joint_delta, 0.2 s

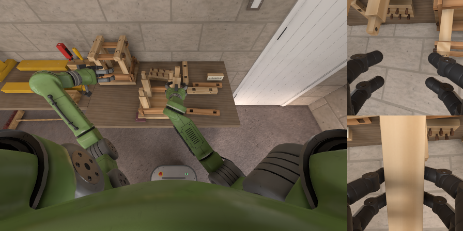R joints -37 -37 70 77 -20 -73 -25, 555 -13 270, 87 -4 -48, 6 100 2, 35, tips 18 -26 146, 18 25 146, -18 25 146, -18 -26 146. L joints 38 -10 60 76 85 -110 -92, 582 342 348, 76 -38 -53, 36 92 -14, 55, tips 18 36 146, 18 -35 147, -18 -36 146, -18 36 146. Torso joints 795. Base. Head 0 63. Camera 95 2 822, 45 0 -89, 0 -100 0

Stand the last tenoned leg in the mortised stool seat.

R446555342479214659667485t500527488i500461481m500461481r500539481 L500501499499500501499501i500500500m500500500r500500500 B500500500
